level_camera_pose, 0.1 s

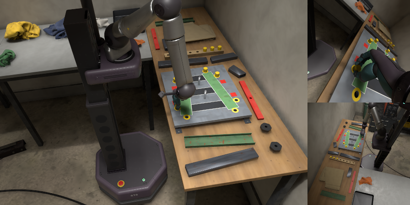R 71 903 900, 0 100 0, -11 0 99, 17, tips 16 31 124, 24 63 125, 6 64 125, -10 43 56, -22 42 51. Base. Camera 1804, -4 70 72, 100 6 0
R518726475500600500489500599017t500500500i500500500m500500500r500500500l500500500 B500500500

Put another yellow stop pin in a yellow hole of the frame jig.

R518726475500600500489500599003t500505499i500498499m500498499l501499500
